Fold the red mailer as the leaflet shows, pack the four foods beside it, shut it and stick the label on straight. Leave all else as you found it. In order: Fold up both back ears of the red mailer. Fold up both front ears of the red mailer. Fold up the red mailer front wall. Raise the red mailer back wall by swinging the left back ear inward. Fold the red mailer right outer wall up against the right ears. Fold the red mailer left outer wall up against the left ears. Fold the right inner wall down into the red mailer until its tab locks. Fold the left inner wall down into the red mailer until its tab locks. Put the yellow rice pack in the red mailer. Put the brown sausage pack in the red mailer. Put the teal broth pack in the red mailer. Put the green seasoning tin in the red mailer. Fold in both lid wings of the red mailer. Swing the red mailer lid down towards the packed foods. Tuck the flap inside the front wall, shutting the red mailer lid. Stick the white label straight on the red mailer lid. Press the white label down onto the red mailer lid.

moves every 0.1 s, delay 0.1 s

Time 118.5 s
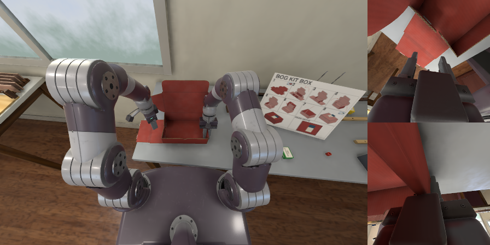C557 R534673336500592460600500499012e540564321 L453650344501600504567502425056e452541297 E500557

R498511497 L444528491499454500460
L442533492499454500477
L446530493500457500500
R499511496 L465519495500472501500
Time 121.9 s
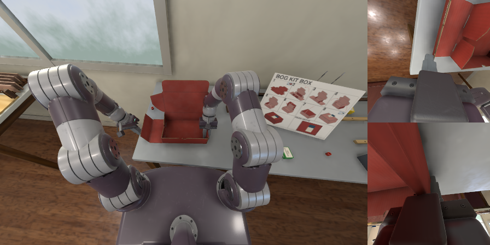C557 R534673336500592461600500499012e541563320 L443661338537593499593463498000e436550304 E500557

L522512499499500491500
L509522500499501495500
L502528500
L500529500500500499500
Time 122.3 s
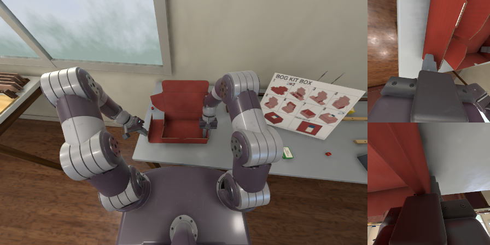C557 R534674336500592462600500499012e541563320 L448669338545589498589455497000e434556310 E500557

L501518500
L502504500
L506491500
L511482500500500500500
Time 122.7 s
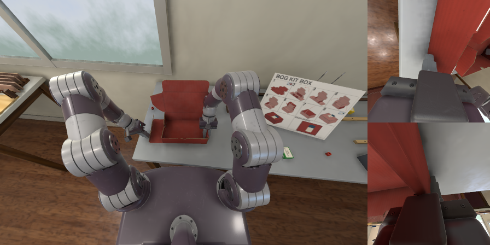C557 R535674336500592462600500499012e541563320 L449671338545589498589455498000e434558311 E500557

L515477500
L518477500
L517482500500500498500
L514488500500500495534
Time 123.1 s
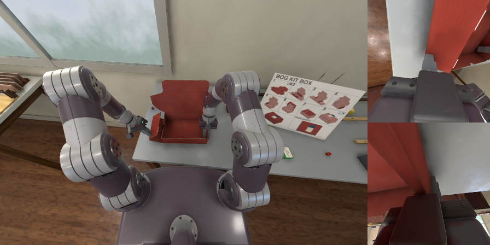C557 R534674336499593462600500499012e541563320 L455662338546589499589454498000e439551307 E500557

L514494501500500494500
L517497501499500494540
L525499500499500497528
L530498500500500502505
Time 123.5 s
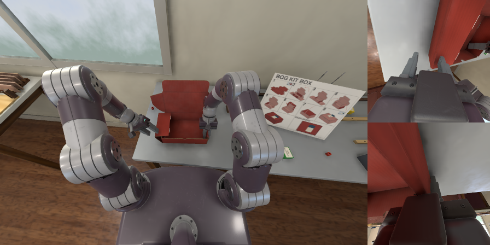C557 R535674336500593463600500499012e541563320 L460660338552585499585448498062e440551306 E500557

L531497500500500506500
L529497499500501507496
L525497499500501507500
L519496500500500507500
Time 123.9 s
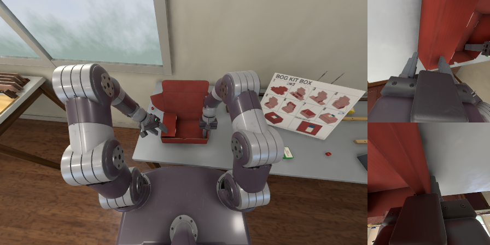C557 R534674336500593463600500499012e540563320 L472659337545589499589455497054e448548304 E500557

L511497501
L505499501500500502500
hold
hold
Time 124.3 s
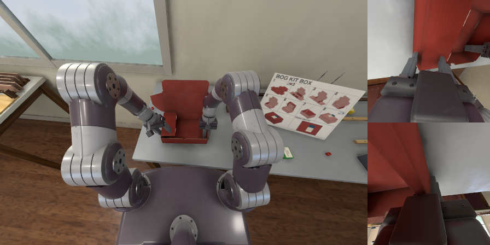C557 R534674336500593463600500499012e541563320 L476658337540592499592460498054e454546302 E500557

L500506502498501504500
L499511502495502508500
L500514502494502508500
L500514500494502506500
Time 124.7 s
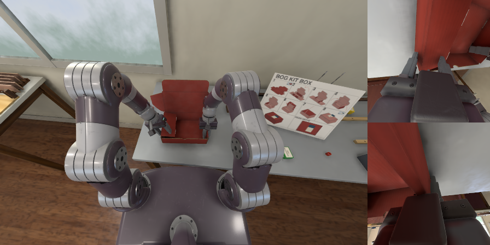C557 R534674336499593464600500498012e540563320 L476661337532594493594467498054e456548306 E500557

L500514498493502506500
L499513497492502507493
L497513498492502509500
L497513497491502510492
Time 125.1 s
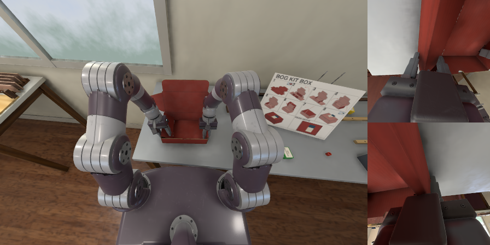C557 R534674336500593464600500499012e540563320 L475666337522596482597477498047e459552312 E500557

L496512497490502511500
L496513497490502512490
L494512498491501513500
L493514498493501513490
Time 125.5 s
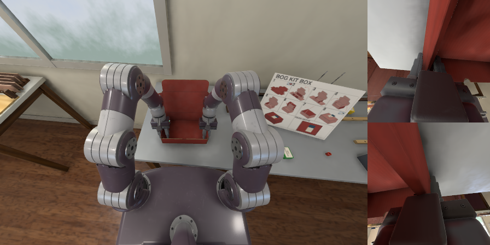C557 R534674336499593464600500499013e540563320 L473670336505595468600494498030e464557318 E500557

L493511498494501508492
L496509498494501502490
L498508498495501499490
L500506497497500499490
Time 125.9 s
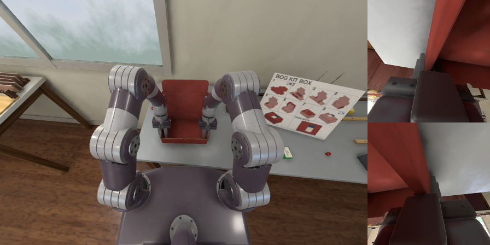C557 R534674336500593464600500499012e540563320 L472671336502593463600497498019e465560321 E500557

L501506497498500501490
L502505497499501503491
L503505498499501503492
L503506498498500502496
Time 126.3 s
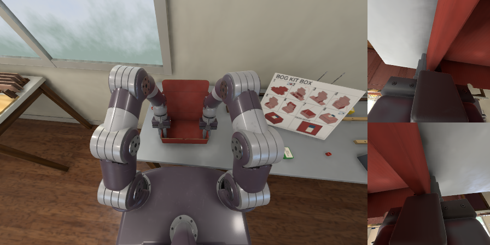C557 R535674336500593464600500499012e541563320 L472671336500593462600499498014e465560321 E500557

L504510498496500501500
L504513498495500501500
L504514498
L504514498
